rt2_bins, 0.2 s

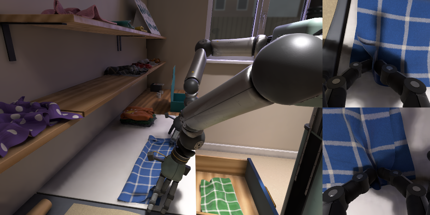R 541 -96 782, 38 1 -93, 1 -100 0, 0, tips 0 -8 144, 23 77 145, 0 9 147, -23 87 141. L 541 275 791, 43 1 -90, 14 -99 5, 0, tips 0 5 145, 23 -86 142, 0 -11 148, -23 -78 145. Base. Camera 445 797 1268, 16 -93 -32, -98 -18 2

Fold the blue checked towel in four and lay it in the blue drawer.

0 127 127 128 128 128 128 255 128 128 128 128 128 128 128 128 128 128 128 128 127 129 128 128 128 128 255 128 128 128 128 128 128 128 128 128 128 128 128 128 128 128
